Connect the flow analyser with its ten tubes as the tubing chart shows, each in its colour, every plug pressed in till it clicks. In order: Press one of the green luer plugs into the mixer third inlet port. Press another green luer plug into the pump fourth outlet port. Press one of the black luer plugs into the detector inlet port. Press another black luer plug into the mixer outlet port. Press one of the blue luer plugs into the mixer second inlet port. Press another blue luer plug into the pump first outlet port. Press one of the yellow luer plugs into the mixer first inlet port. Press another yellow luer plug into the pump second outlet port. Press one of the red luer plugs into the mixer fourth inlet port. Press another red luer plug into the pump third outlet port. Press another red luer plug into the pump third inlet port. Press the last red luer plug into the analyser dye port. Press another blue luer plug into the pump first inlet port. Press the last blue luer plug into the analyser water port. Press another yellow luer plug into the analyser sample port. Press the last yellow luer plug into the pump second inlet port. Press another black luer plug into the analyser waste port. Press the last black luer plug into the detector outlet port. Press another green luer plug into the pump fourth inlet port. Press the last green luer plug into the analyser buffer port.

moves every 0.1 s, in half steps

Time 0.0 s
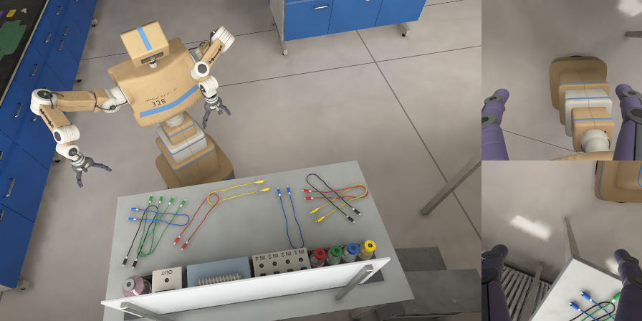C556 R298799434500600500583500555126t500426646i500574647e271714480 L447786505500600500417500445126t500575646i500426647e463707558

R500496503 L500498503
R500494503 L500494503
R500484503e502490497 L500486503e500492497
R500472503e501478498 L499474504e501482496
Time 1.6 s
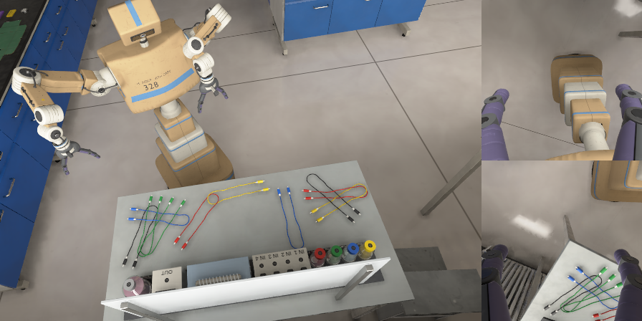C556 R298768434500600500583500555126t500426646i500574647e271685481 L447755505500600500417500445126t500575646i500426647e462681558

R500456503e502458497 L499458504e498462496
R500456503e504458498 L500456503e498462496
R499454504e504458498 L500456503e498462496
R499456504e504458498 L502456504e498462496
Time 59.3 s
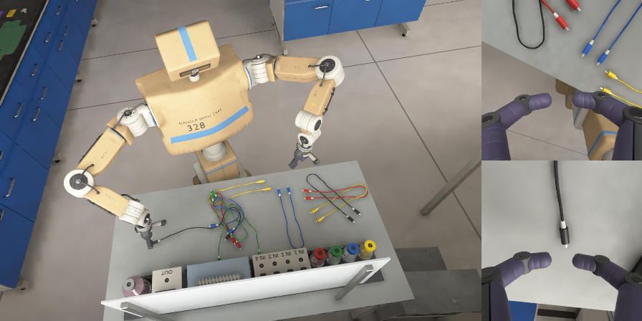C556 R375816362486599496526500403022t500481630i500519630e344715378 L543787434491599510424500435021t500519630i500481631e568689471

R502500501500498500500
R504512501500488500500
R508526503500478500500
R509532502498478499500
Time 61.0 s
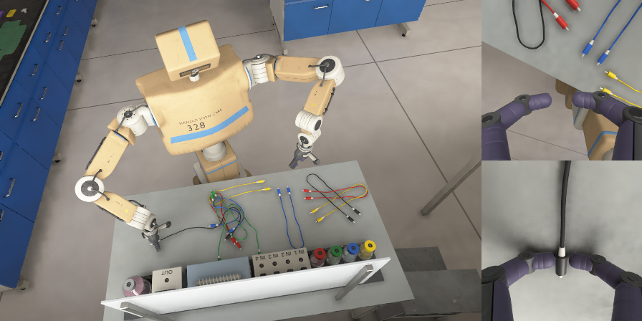C556 R377830362487599494543500410013t500485630i500515631e350721376 L543787434491599510424500435021t500519630i500481631e568689471

Ri500495500
Rt500503500i500495500
Rt500502498i500494497
Rt500510492i500483488
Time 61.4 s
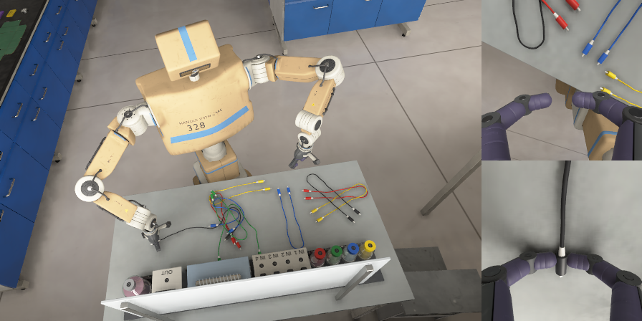C556 R377830362487599494543500410009t500486631i500512631e350721376 L543787434491599510424500435021t500519630i500481631e568689471

Rt500517487i500474478
Rt500518486i500473477
Rt500518488i500472479
hold
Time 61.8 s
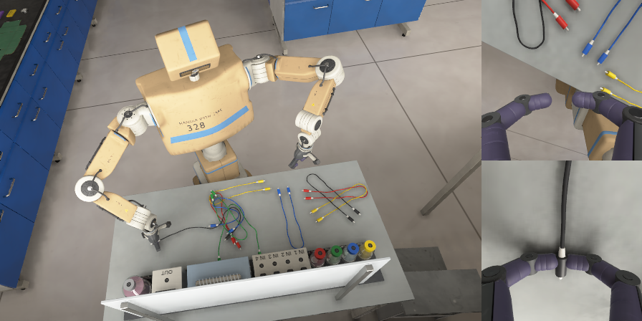C556 R377830362487599494543500410006t500488628i500511629e350721376 L543787434491599510424500435021t500519630i500481631e568689471

hold
R480480499
R461462497
R448460497
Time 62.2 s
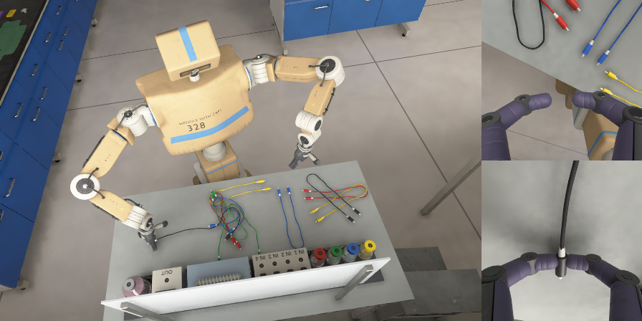C556 R373826361487599494543500410006t500488628i500511629e345719378 L543787434491599510424500435021t500519630i500481631e568689471

R441466497498500503500
R431474494495500509500
R424484493494500513500
R419488492492502519500
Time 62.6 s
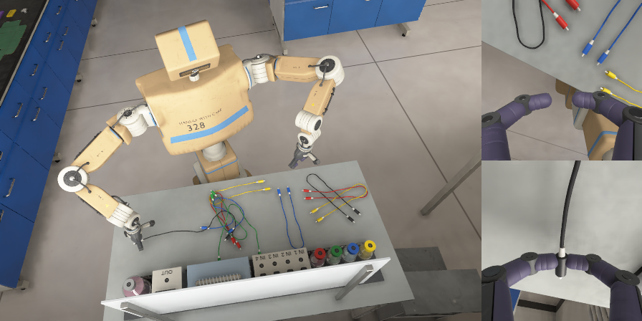C556 R359821359482598491543500410006t500488628i500511629e335715384 L543787434491599510424500435021t500519630i500481631e568689471

R418490494490502523500
R418492494487500526500
R415492494488500528500
R415492494486500530500
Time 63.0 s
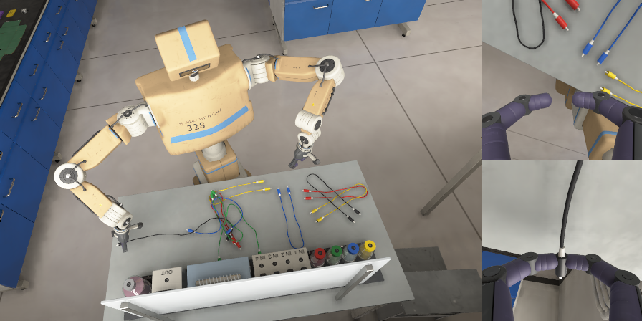C556 R340819357465592484542500409006t500488628i500511629e332716387 L543787434491599510424500435021t500519630i500481631e568689471

R417492495486500530500e493516509
R417492495486500530500
R414492495486500530500
R415492494485498529500
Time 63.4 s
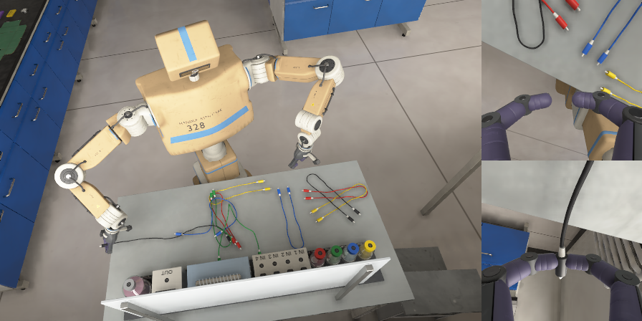C556 R321818355446580475542500409006t500488628i500511629e330718389 L543787434491599510424500435021t500519630i500481631e568690471

R415490494486498527500
R415490494488500524500
R418492494491500521500
R428492494492500517500
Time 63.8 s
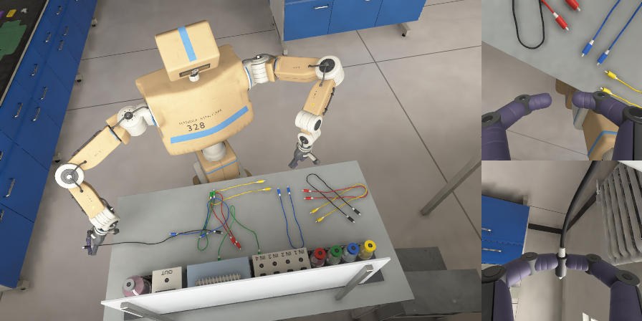C556 R302817352433567469542501409006t500488628i500511629e328720392 L543787434491599510424500435021t500519630i500481631e568690471

R446492498494500511500
R469494501
Rt500517489i500472478
hold
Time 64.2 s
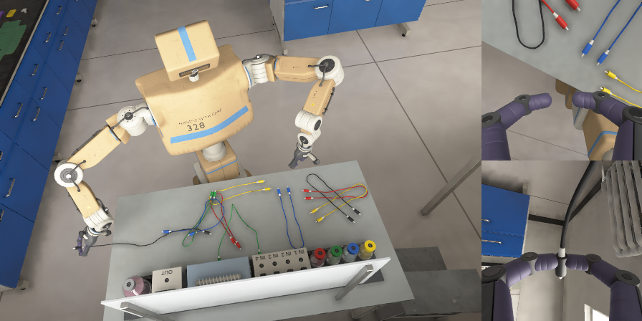C556 R294816352429563468542500409006t500488628i500511629e326720393 L543787434491599510424500435021t500519630i500481631e568690471

hold
R502496501
hold
R500496503
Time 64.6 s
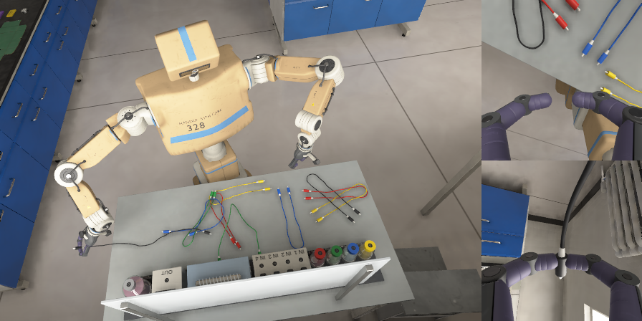C556 R294816352430563467542500409006t500488628i500511629e326720393 L543787434491599510424500435021t500519630i500481631e568690471

hold
hold
R517482501506510487500
R533466501512522472500
R538454500517534457500
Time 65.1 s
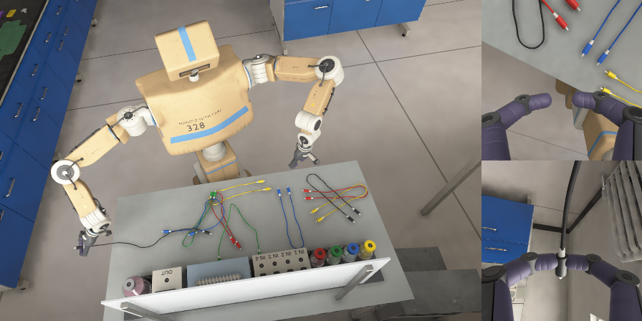C556 R298813352434571475536500407006t500488628i500511629e324717395 L543787434491599510424500435021t500519630i500481631e568690471

R540452498517544447500
R538454497513548442500
R538458497507550439500
R539460496503548438500
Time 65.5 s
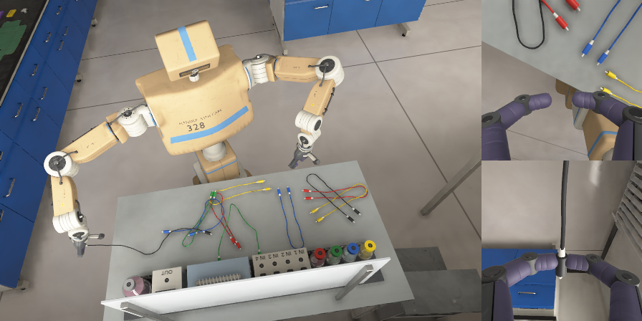C556 R307805351466594500503501400006t500488628i500511629e322712396 L543787434491599510424500435021t500519630i500481631e568690471

R542462495500546436500
R547462492495544432500
R549464490494540434500
R550464492494536431500
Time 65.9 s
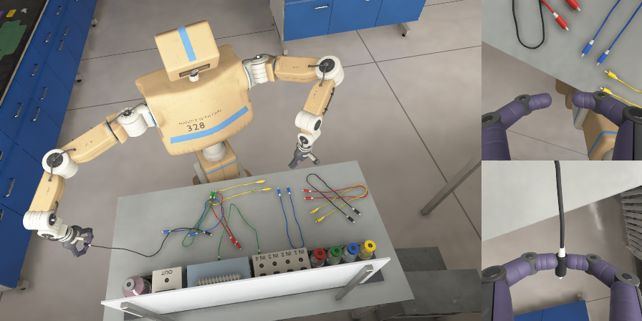C556 R317798349513599502473506404006t500488628i500511629e322711396 L543787434491599510424500435021t500519630i500481631e568690471

R553462494492532430500
R550460502491522434500e512510484
R549456509491514437500e506508492
R561446513494506434500e502508494
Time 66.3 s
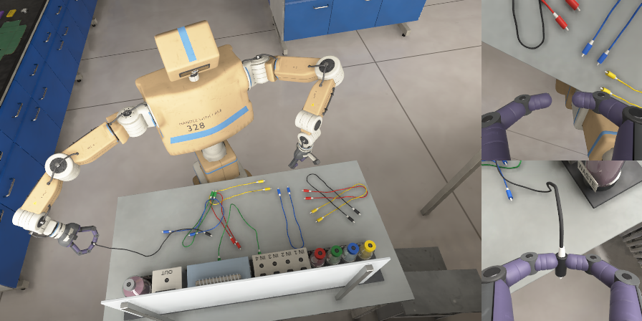C556 R329790348558581491462518409006t500488628i500511629e324713394 L543787434491599510424500435021t500519630i500481631e568690471

R576438517494498431500
R587426519494490431500
R596418515494484434500
R605416512492476443500e502498501
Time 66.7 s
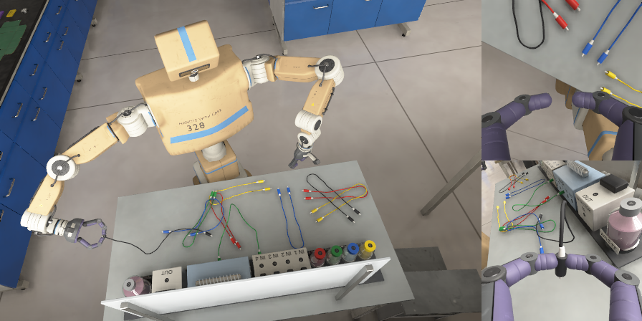C556 R348775351589544494479529407006t500488628i500510629e324714395 L543787434491599510424500435021t500519630i500481631e568690471

R610416513487470452500e498492503
R606412515483468461500
R598410515481468467500
R597404513477466471500
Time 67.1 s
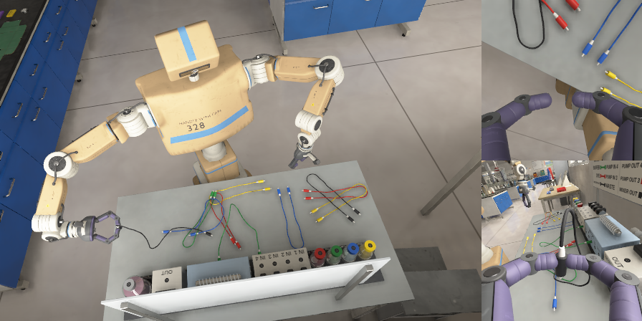C556 R370757354598517512509521403006t500488628i500510629e323711395 L543787434491599510424500435021t500519630i500481631e568690471

R595400512472464475500
R590396513468464479500
R586390515462464483500i500472477
R580386518460466486500
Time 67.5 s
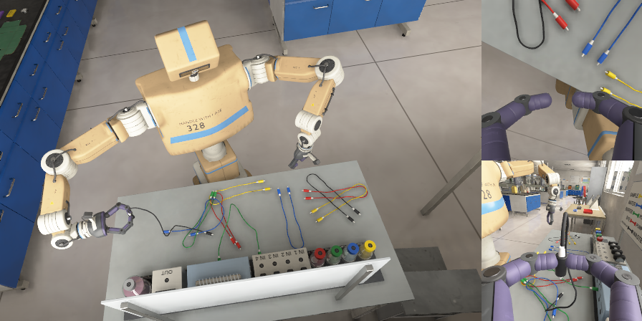C556 R390735356593508536536494407006t500488628i500510629e327705391 L543787434491599510424500435021t500519630i500481631e568690471

R572386522459468488500
R568386531456468488500
R567384538452468487500
R564388538446474485500
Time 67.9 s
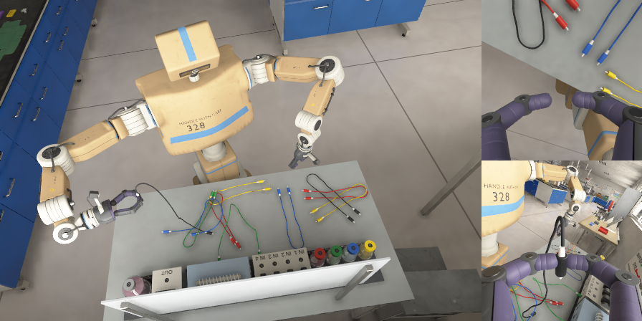C556 R405710362583516554555461426006t500488628i500510629e332693388 L543787434491599510424500435021t500519630i500481631e568690471

R564392536437480483500
R565396534429484479500
R565404531429488477500
R569408529429494477500
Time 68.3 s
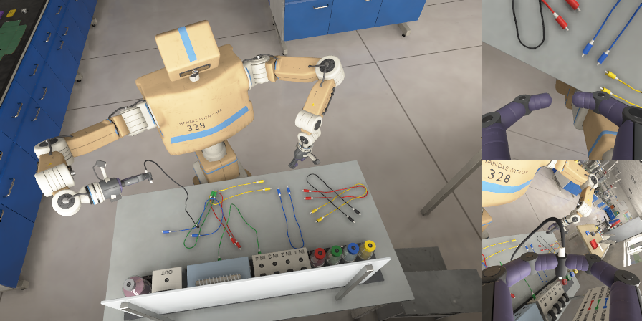C556 R419689369579532552555424464006t500488628i500510629e336684388 L543787434491599510424500435021t500519630i500481631e568690471

R572408529430498475500
R575404531432500474500
R573408530440502473500
R563420527453504475500
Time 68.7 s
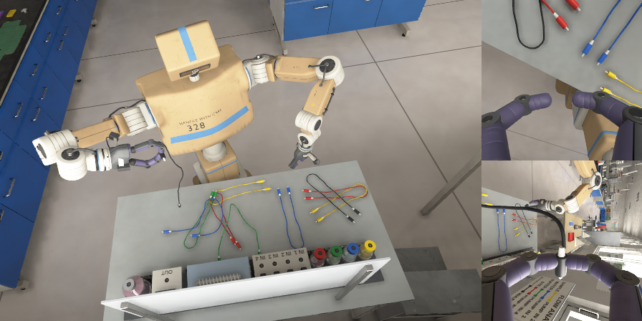C556 R435670375585540535540408508006t500488628i500511629e340676389 L543787434491599510424500435021t500519630i500481631e568690471

R548440520468504479500
R524468509484502488500
R506488502
hold
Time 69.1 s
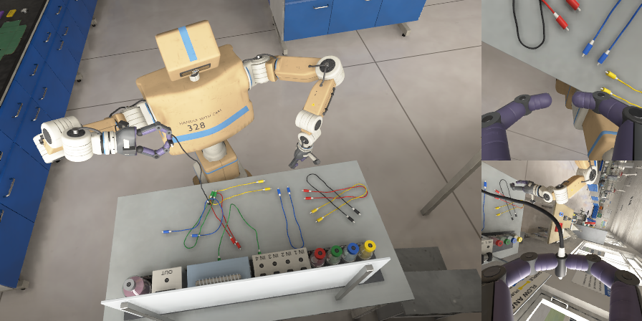C556 R442662377589536529531407521006t500488628i500511629e342674389 L543787434491599510424500435021t500519630i500481631e568690471

hold
hold
hold
R501498506
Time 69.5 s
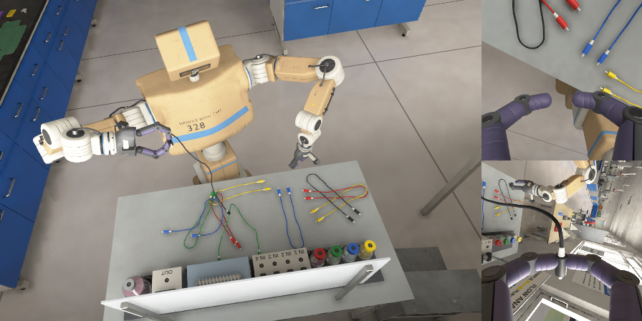C556 R442662377589536528531407521006t500488628i500511629e342674389 L543787434491599510424500435021t500519630i500481631e568690471

hold
R499500504
hold
hold
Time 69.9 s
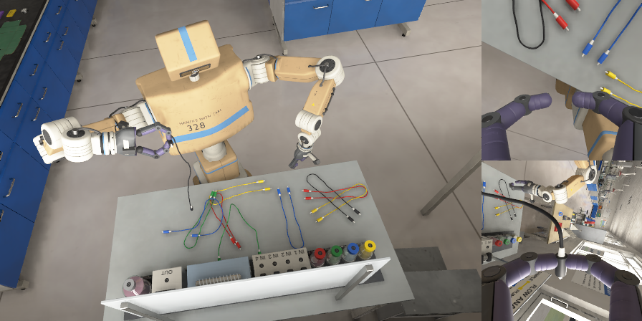C556 R442662378589536529531407521006t500488628i500511629e342675389 L543787434491599510424500435021t500519630i500481631e568690471

hold
hold
hold
hold
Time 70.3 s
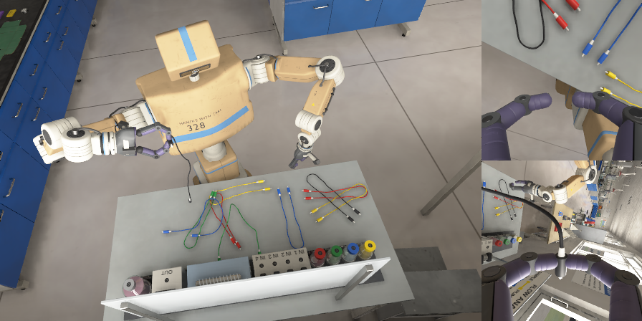C556 R442662378589536529531407521006t500488628i500511629e342675389 L543787434491599510424500435021t500519630i500481631e568690471

hold
hold
hold
hold
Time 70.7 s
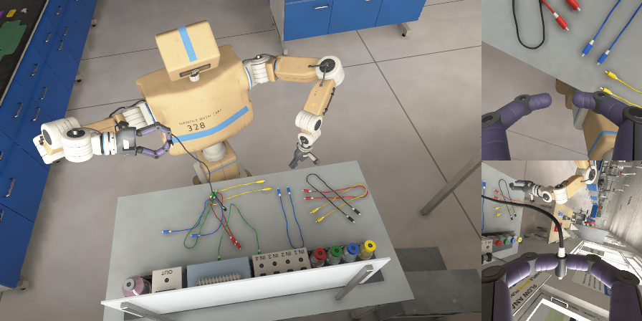C556 R442662378589536529531407521006t500488628i500511629e342675389 L543787434491599510424500435021t500519630i500481631e568690471

hold
hold
hold
hold
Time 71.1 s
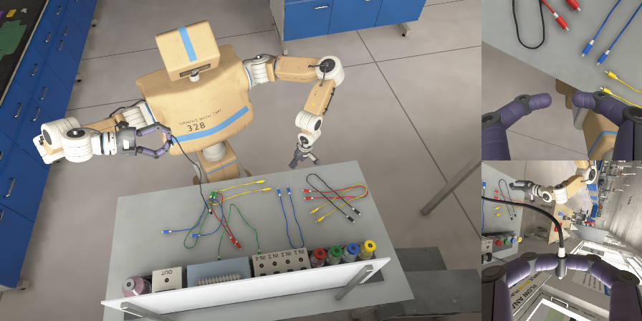C556 R442662378589536529531407521006t500488628i500511629e342675389 L543787434491599510424500435021t500519630i500481631e568690471

hold
hold
hold
hold
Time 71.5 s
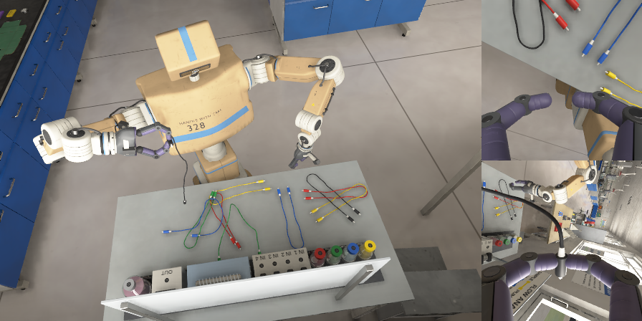C556 R442662378589536529531407521006t500488628i500511629e342675389 L543787434491599510424500435021t500519630i500481631e568690471

hold
hold
hold
Rt500517490i500472476
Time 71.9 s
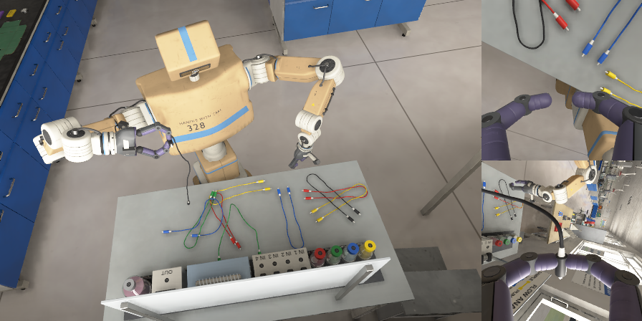C556 R442662378589536529531407521006t500488628i500511629e342675389 L543787434491599510424500435021t500519630i500481631e568690471

hold
hold
hold
hold
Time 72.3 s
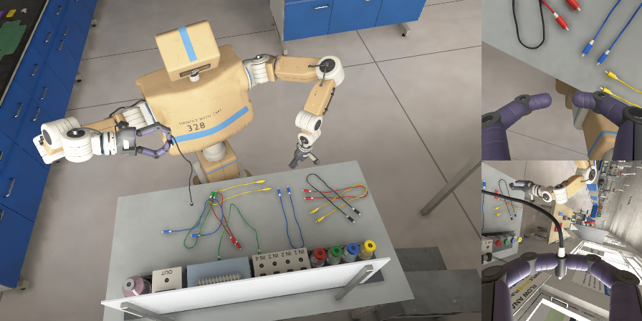C556 R442662378589536529531407521006t500488629i500510629e342675389 L543787434491599510424500435021t500519630i500481631e568690471

hold
hold
hold
hold
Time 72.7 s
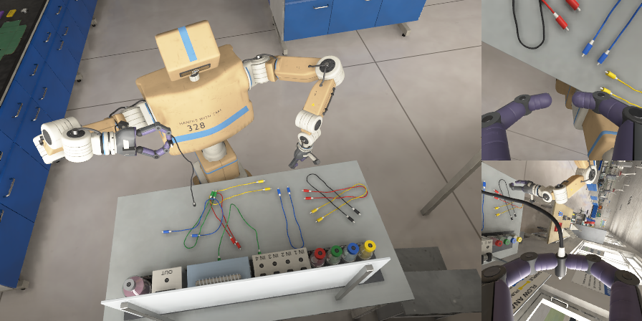C556 R442662378589536529531407521006t500488629i500510629e342675389 L543787434491599510424500435021t500519630i500481631e568690471

hold
hold
hold
hold
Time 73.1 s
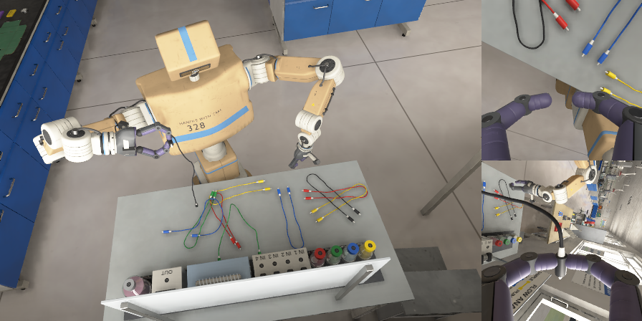C556 R442662378589536529531407521006t500488629i500510629e342675389 L543787434491599510424500435021t500519630i500481631e568690471

hold
hold
hold
hold
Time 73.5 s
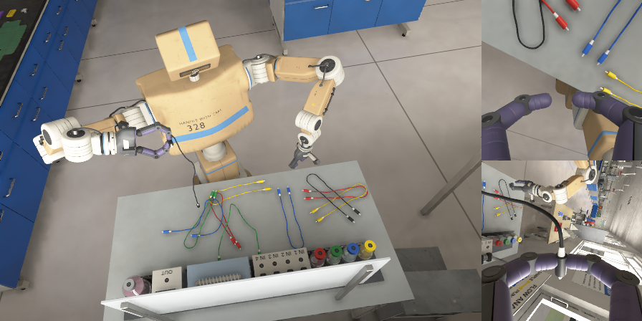C556 R442662378589536529531407521006t500488629i500510629e342675389 L543787434491599510424500435021t500519630i500481631e568690471

hold
hold
hold
hold
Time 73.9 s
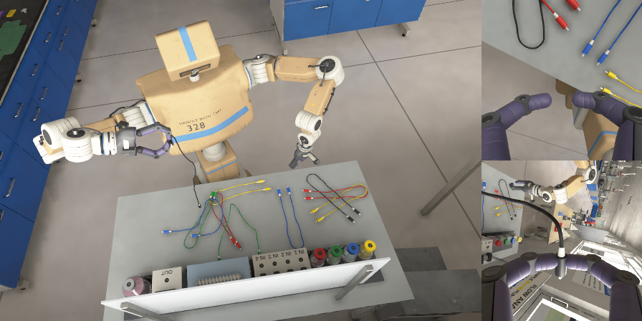C556 R442662378589536529531407521006t500488629i500510629e342675389 L543787434491599510424500435021t500519630i500481631e568690471

hold
hold
hold
hold
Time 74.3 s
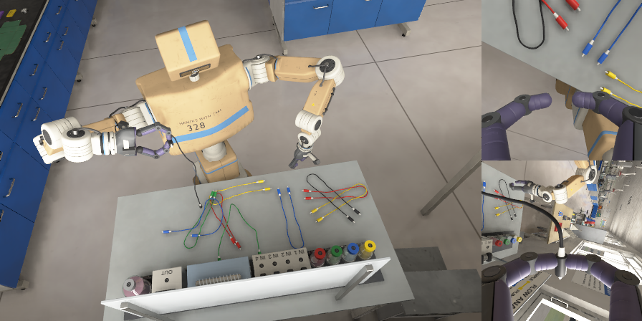C556 R442662378589536529531407521006t500488629i500510629e342675389 L543787434491599510424500435021t500519630i500481631e568690471

hold
hold
hold
hold
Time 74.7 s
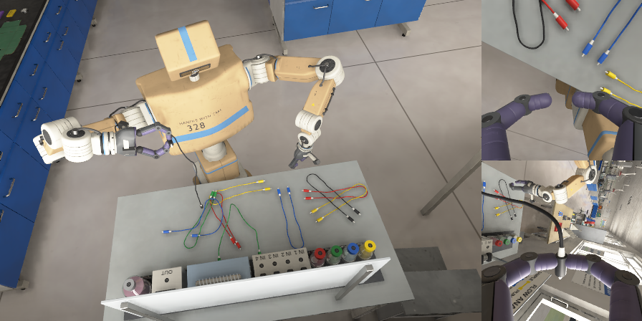C556 R442662378589536529531407521006t500488629i500510629e342675389 L543787434491599510424500435021t500519630i500481631e568690471

hold
hold
hold
hold
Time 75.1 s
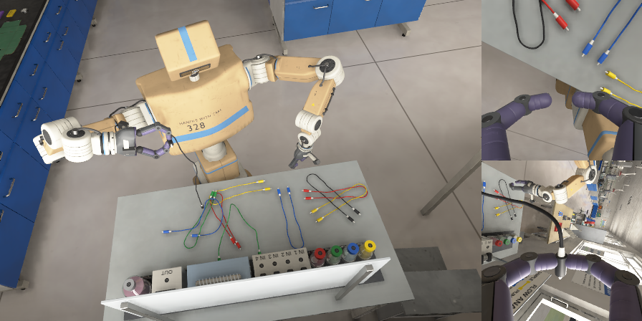C556 R442662378589536529531407521006t500488629i500510629e342675389 L543787434491599510424500435021t500519630i500481631e568690471

hold
hold
hold
hold
